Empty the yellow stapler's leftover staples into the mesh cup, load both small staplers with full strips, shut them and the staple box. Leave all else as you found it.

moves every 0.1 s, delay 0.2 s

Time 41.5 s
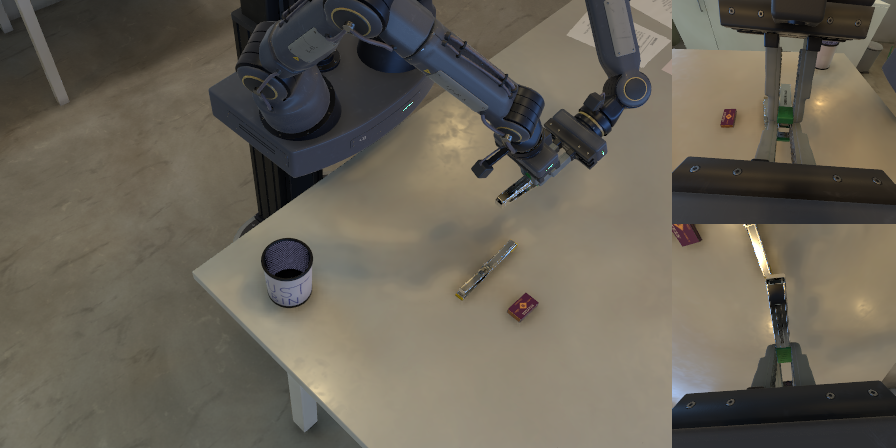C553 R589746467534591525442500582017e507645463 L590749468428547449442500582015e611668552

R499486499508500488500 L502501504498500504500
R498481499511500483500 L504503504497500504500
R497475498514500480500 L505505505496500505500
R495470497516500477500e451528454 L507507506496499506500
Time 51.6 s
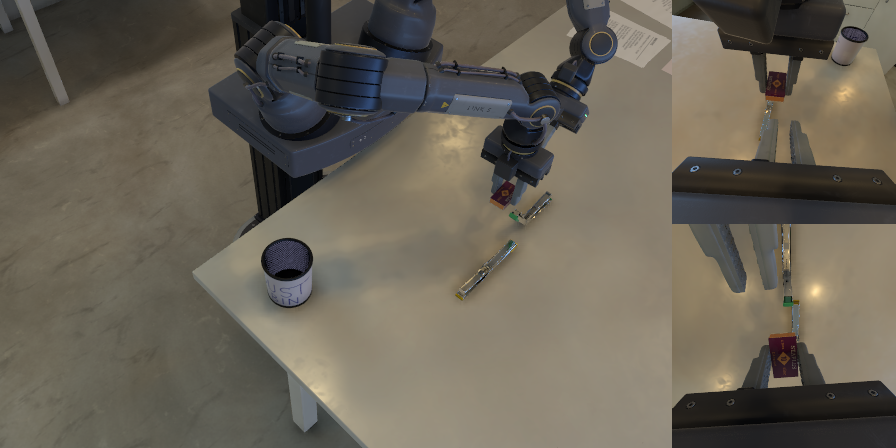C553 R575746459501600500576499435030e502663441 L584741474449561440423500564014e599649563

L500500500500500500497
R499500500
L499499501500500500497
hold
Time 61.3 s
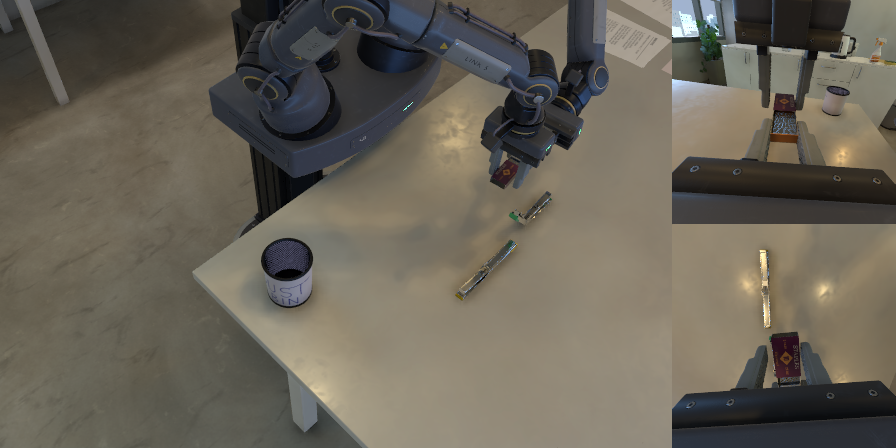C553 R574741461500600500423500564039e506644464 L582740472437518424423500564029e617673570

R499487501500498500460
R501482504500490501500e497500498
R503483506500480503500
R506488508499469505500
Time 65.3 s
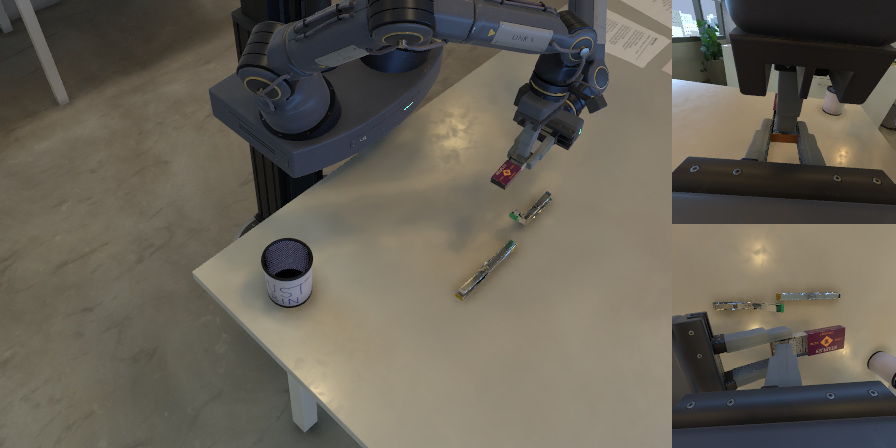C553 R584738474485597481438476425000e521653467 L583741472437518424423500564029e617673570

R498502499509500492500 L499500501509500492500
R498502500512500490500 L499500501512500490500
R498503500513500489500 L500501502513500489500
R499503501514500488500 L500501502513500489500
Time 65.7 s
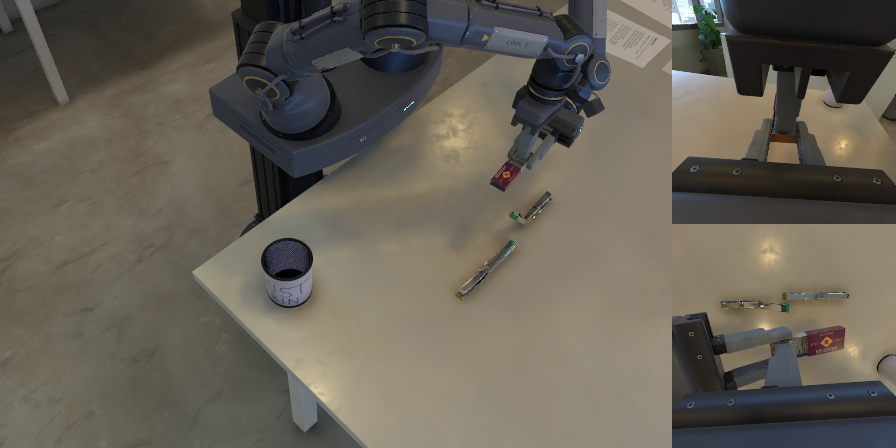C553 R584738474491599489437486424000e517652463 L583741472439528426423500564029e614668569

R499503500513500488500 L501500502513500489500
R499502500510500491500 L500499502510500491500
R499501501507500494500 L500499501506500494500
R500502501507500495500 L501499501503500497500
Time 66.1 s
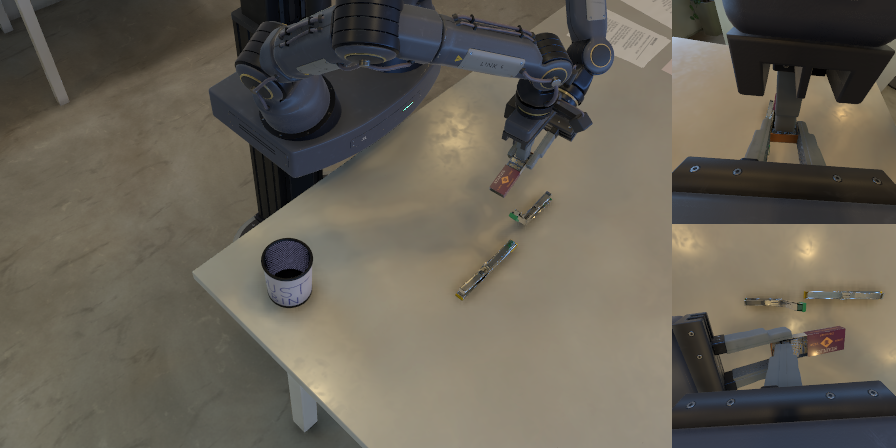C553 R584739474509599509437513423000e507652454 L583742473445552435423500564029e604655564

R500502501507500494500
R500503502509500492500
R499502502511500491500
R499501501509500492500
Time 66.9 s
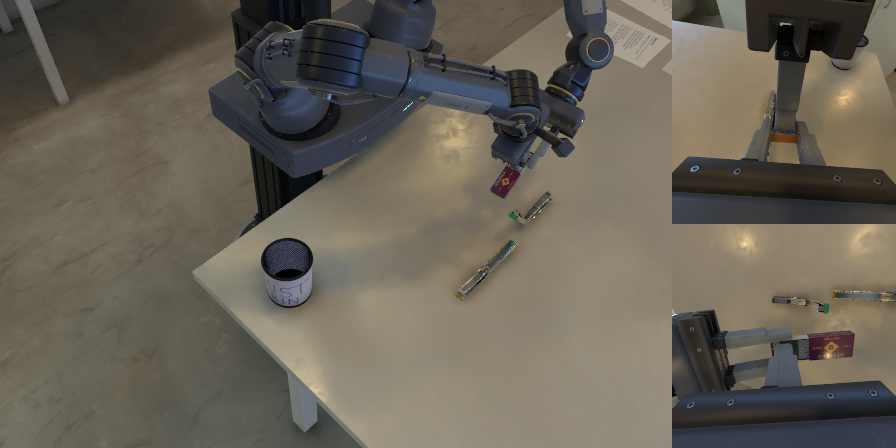C553 R584740474528590533443543430000e496657443 L583742473448559438423500564029e601651563

hold
R499501502502500498500e498508493
R500501502505500496500e494511489
R499500502509499493500
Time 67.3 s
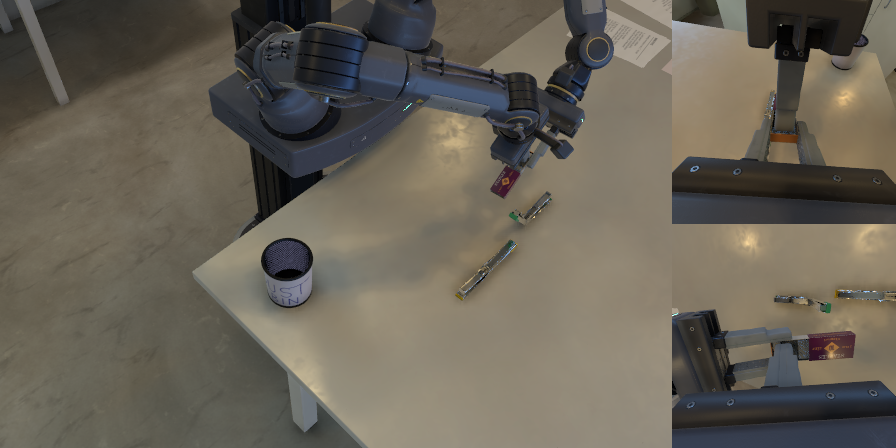C553 R584740474529590534443544431000e495657443 L583742473448559438423500564029e601651563

R499499502511499491500
R499500501509500493500
R500500501506500495511
R500499502503500497500
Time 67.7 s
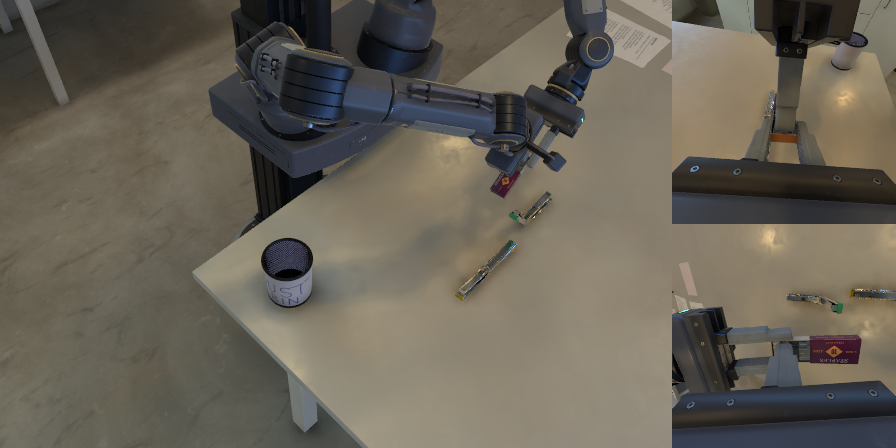C553 R584740474537581545449559437000e490663436 L583742473448559438423500564029e601651563

hold
hold
hold
hold
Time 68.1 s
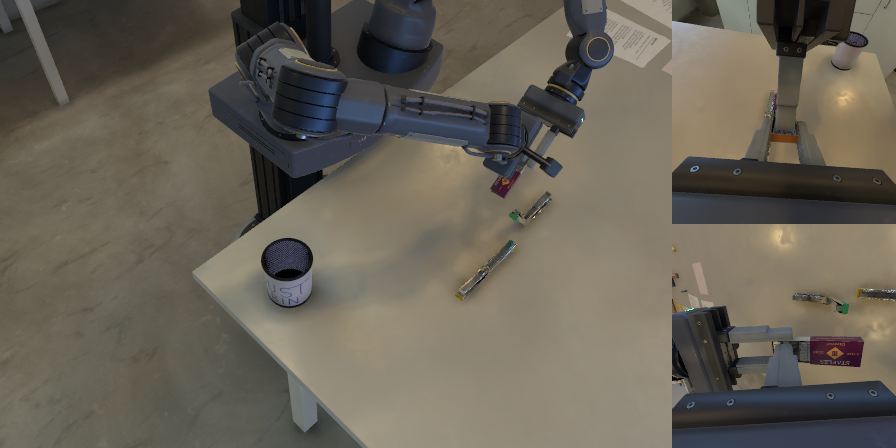C553 R584740474540578548451563440004e488666434 L583742473448559438423500564029e601651563

hold
R499499500501500499500
R499499500502500498500
R499499500504500497500
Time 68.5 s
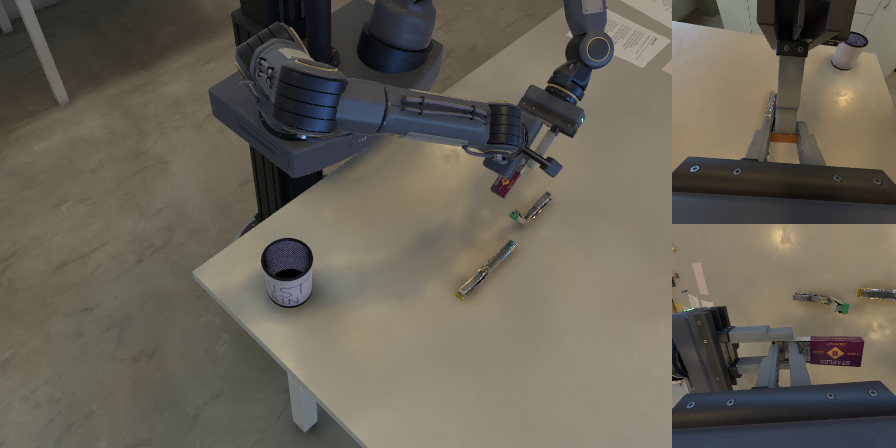C553 R584739474540578549451563440011e488666434 L583742473448559438423500564029e601651563

R499499500504500496500
R498499499
R498499500
R498500500499500501500
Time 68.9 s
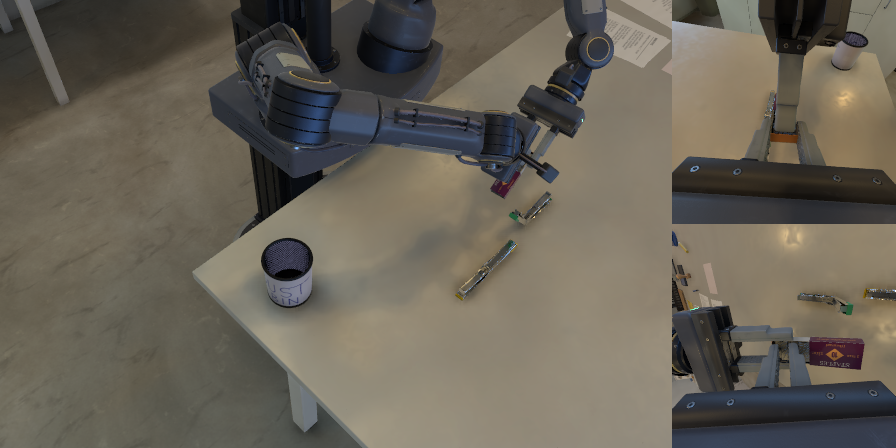C553 R584739474543573552454568443011e486669431 L583742473448559438423500564029e601651563

hold
hold
hold
R499499500
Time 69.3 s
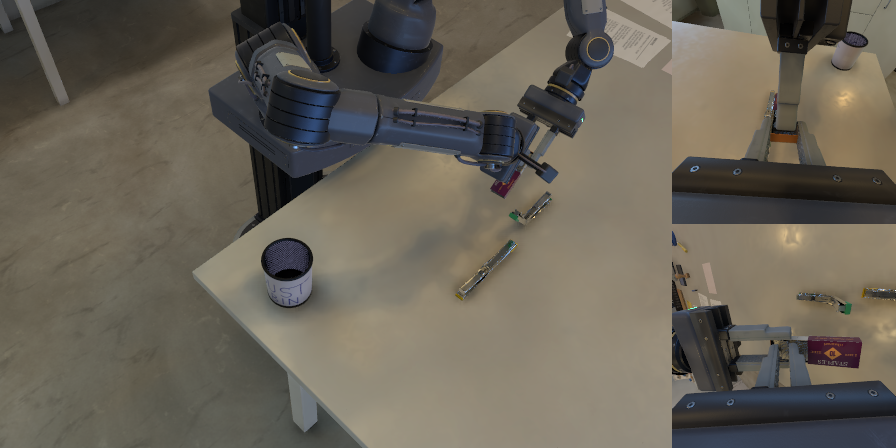C553 R583739474543574552453567443011e486669432 L583742473448559438423500564029e601651563

hold
R500500500499500501500
R500500500497500502500
R499500501495500504500
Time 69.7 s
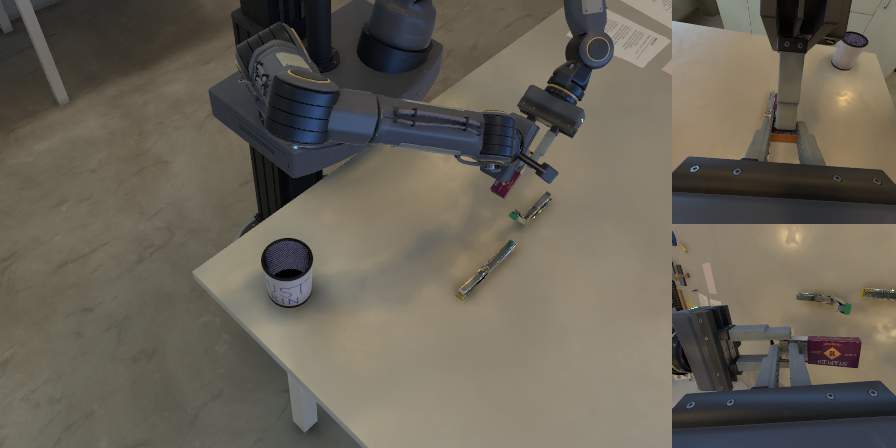C553 R583739474543574552453567442011e485669432 L583742473448559438423500564029e601651563

R499500501492500507500
R499501501490500508500
R499501501489500509500
R499500500491500507500
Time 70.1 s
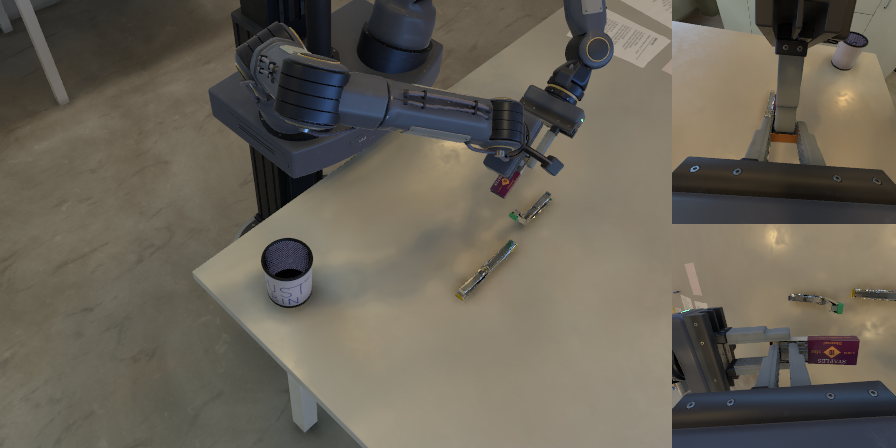C553 R584740474536582544448557437011e489664435 L583742473448559438423500564029e601651563

R499500500494500505500
R499500500496500503500
hold
hold
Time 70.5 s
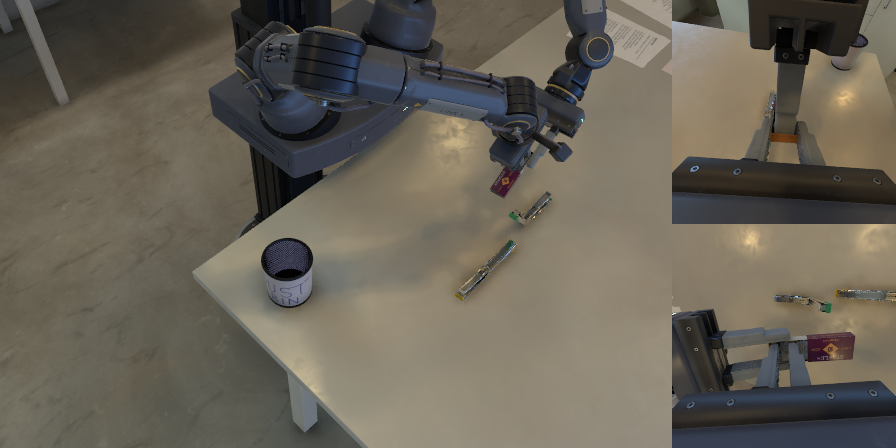C553 R584740474528590534443545431011e495658442 L583742473448559438423500564029e601651563

hold
R499499500500500500497
hold
hold
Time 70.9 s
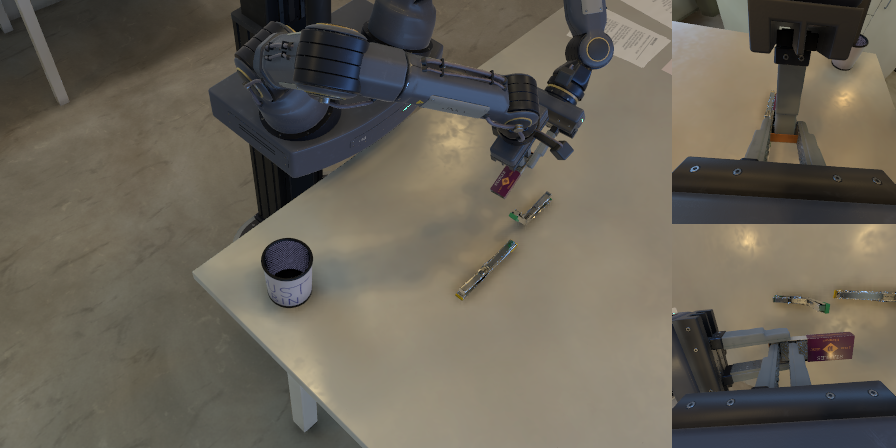C553 R584740474528590534443544430011e496657442 L583742473448559438423500564029e601651563

hold
hold
hold
hold
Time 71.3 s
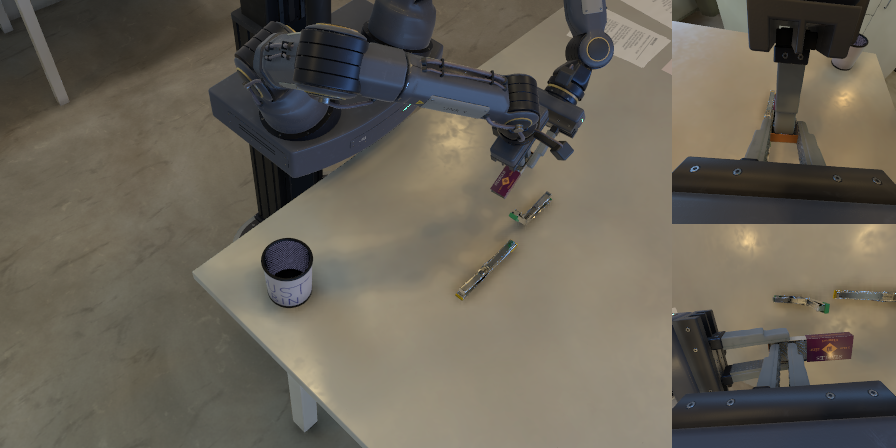C553 R584740473528590533443544430008e496657442 L583742473448559438423500564029e601651563

hold
R499499501500500500496
hold
R499500502
R499500502500500500508
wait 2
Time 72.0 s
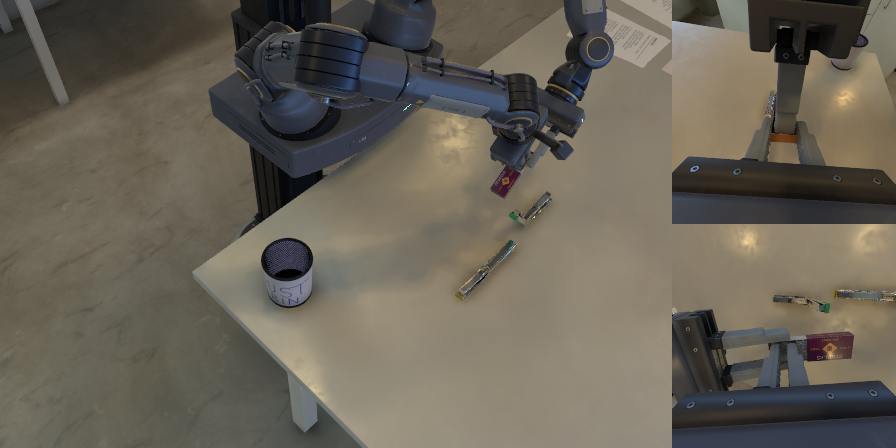C553 R584740474528590533443544430008e496657443 L583742473448559438423500564029e601651563

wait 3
R499499501
R498496500
R497490498
R494484495
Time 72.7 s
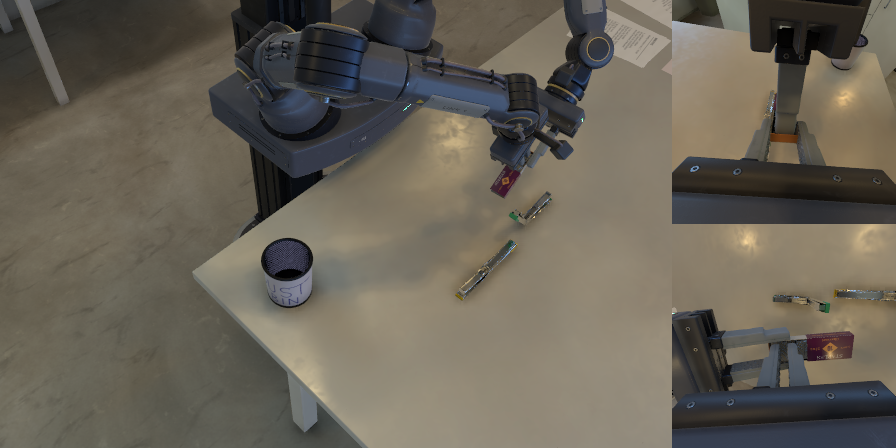C553 R584740474528590533443543430009e496657443 L583742473448559438423500564029e601651563

R490475490499499500500e485494500 L500500502498500502500
R487468486498496500500 L502499504494500505500
R485473481494489501500 L506497507487500511500
R483483478489482501500 L509496510481500517500
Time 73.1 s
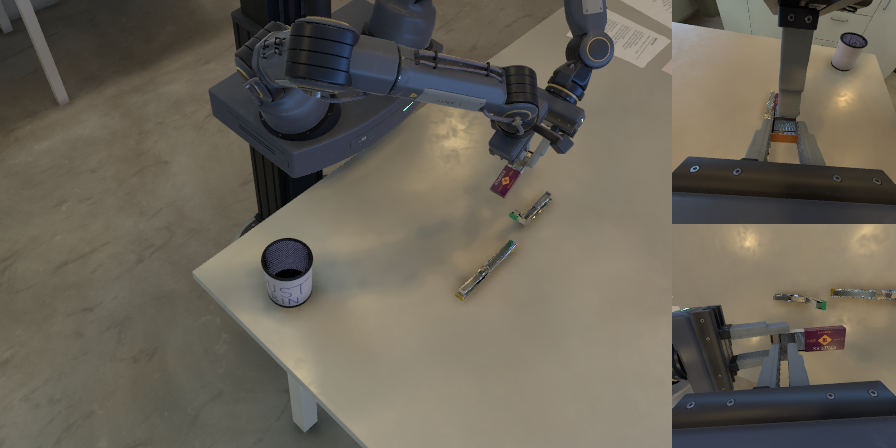C553 R581733471528590533444543430009e491655443 L583742473447557437423500564029e602652563

R482499475485475502500 L511494511475500522500
R481515472483471503500 L511492512471500524500
R482528471482470503500 L510492511470500525500
R483535471482469502500 L508492509471500525500
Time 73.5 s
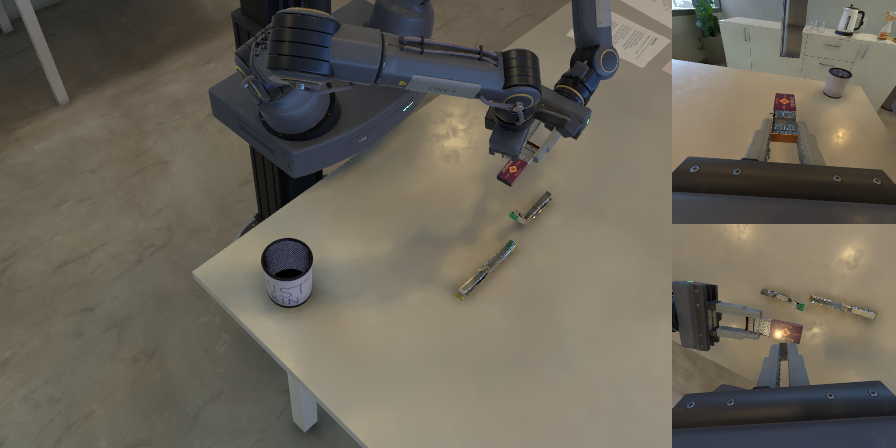C553 R574726461519595525464531412009e487652444 L587741477438525426423500564029e614668572

R483542471481469502500e505512491 L507493508474500522500
R483547470480468502500e505514490 L505495507479500517500
R486548473481469502500 L502497504488500510500
R487550475482470502500 L500498502495500505500
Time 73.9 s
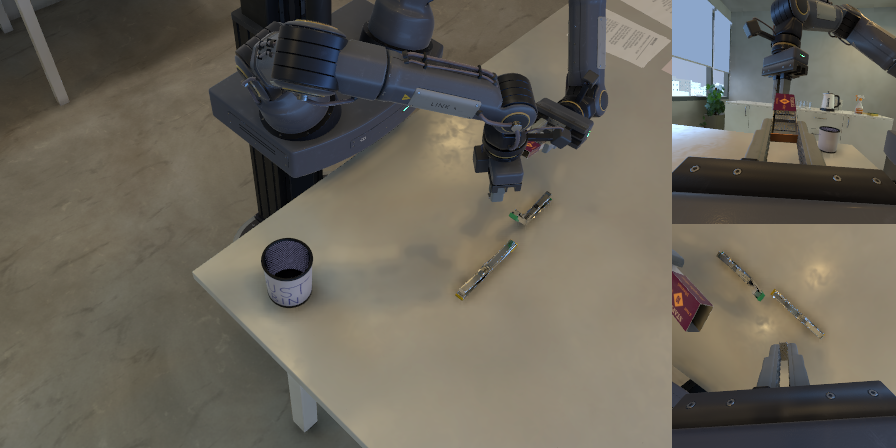C553 R567741448508600504509503400009e488656441 L592738481439470427423500564029e624698578

R490549478483472502500 L499499500500500501500
R492550481484474501500e515519492 L499500500502500498500
R495544488488480501500e515520492 L499501500507500493500
R497537494491485501500 L498502500512500489500
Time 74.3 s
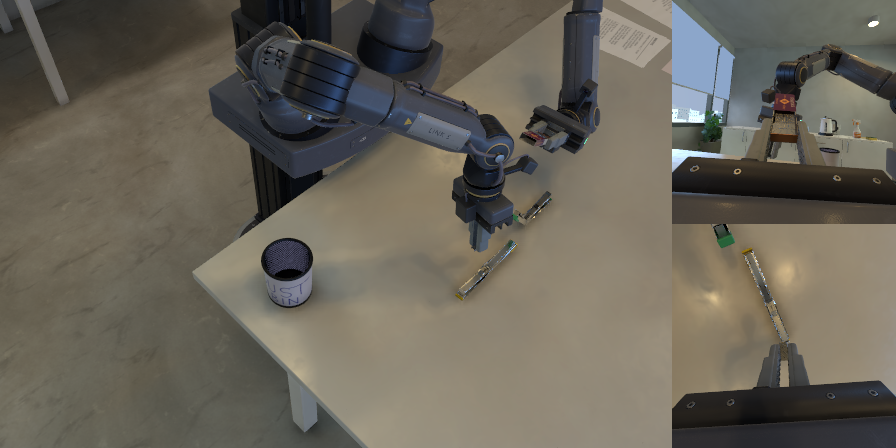C553 R562763437508598481552479417009e493662438 L593737482443457430423500564029e625706578

R498524498495492500500 L498503500517500486500
R498513499498497499500 L499504501520500484500
R499505500 L500504502519500483500
R499501500 L500504502518500484500
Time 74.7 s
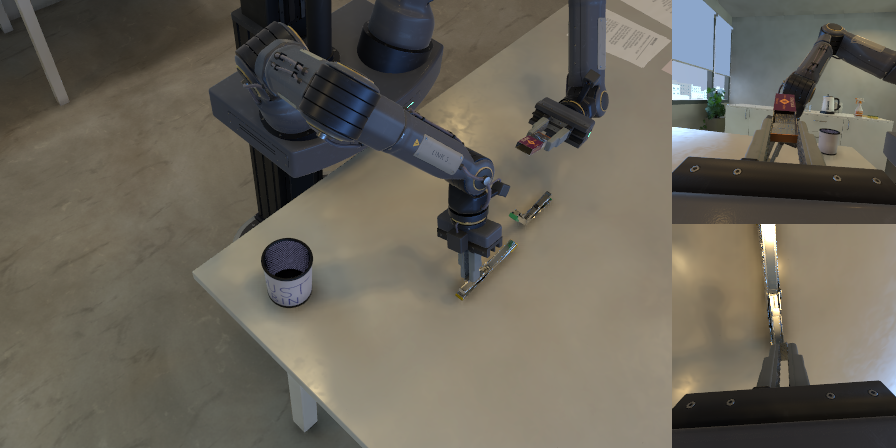C553 R561780433513594470570470436009e499670435 L593738482438478425423500564029e623693578

L500503501514500488500
L500501501509500492500
L500501501505500496500
hold
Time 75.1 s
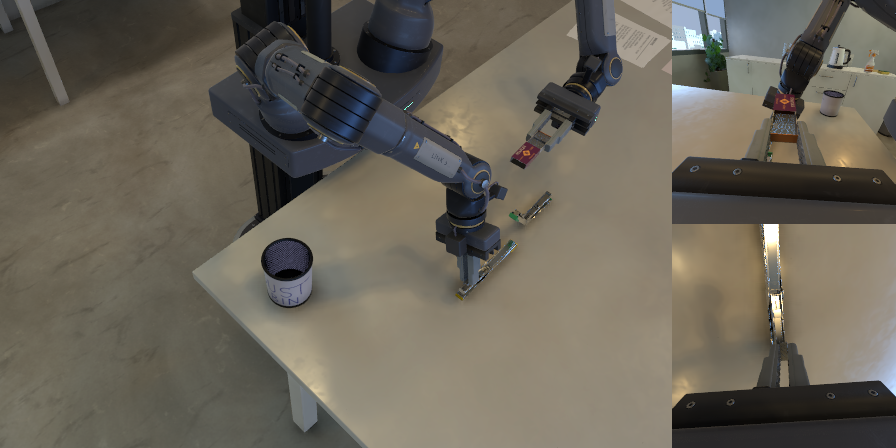C553 R561781433514594469570469436009e499670435 L593740482437512423423500564029e617673577

hold
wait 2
R499501500
R500503500
R500504500
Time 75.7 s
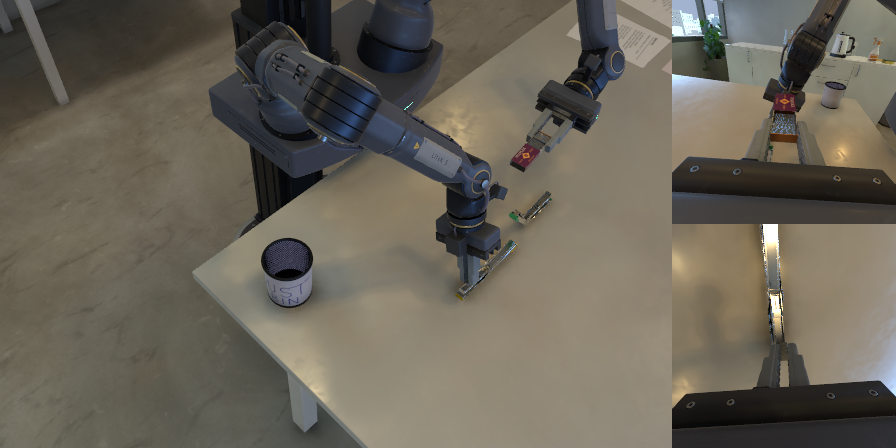C553 R561781433514594469570469436009e499670435 L593740482437518424423500564029e616671576

R499504500
R499504500
R499504500
R499504500
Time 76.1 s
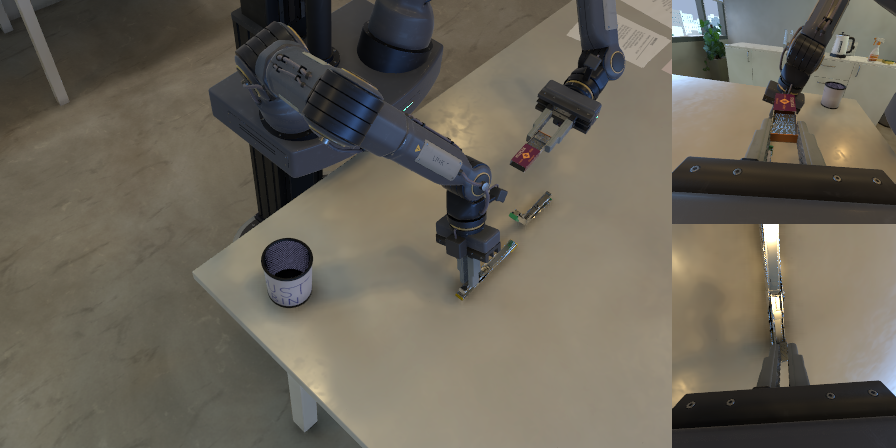C553 R561783432514594469570469436009e500672435 L593740482437518424423500564029e616671576

R499499500
hold
hold
hold
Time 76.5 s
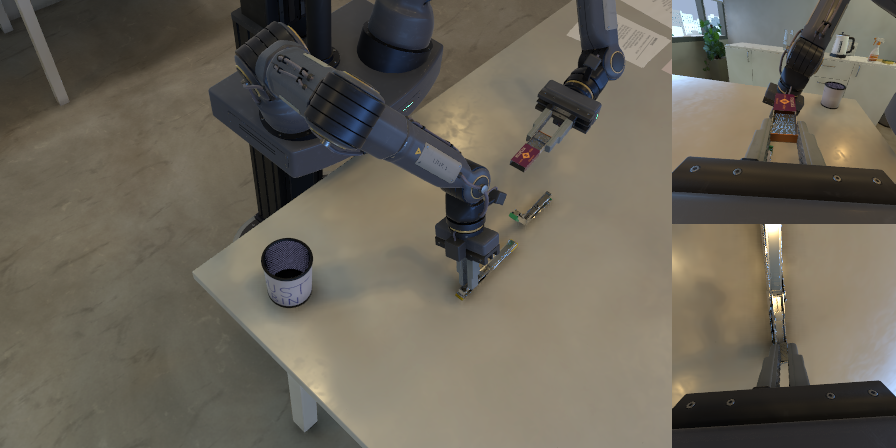C553 R561784432514594469570469436009e500672435 L593740482437518424423500564029e616671576

hold
hold
hold
R499500501
hold
hold
R499500500
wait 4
R499499500
R499499501500500501500
R498499501501500502500
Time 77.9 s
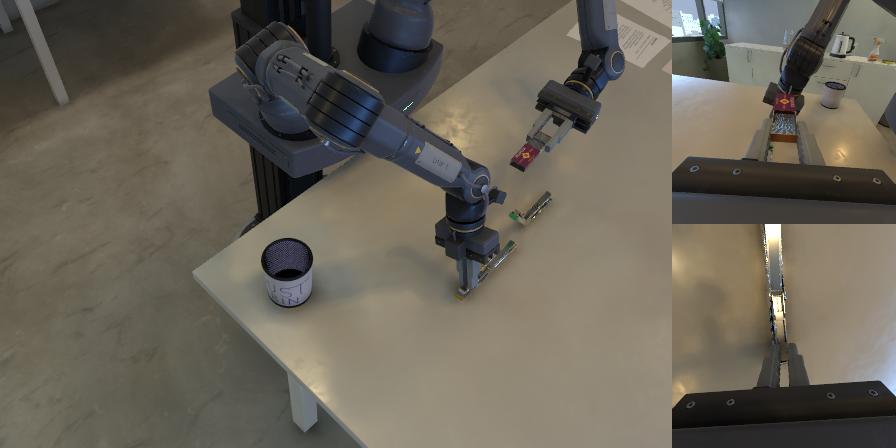C553 R561784432514594470570469436009e500672435 L593740482437518424423500564029e616671576

R498499501504501504500
R498500501508502507500
R499500500510502509500
R500500500510502510500
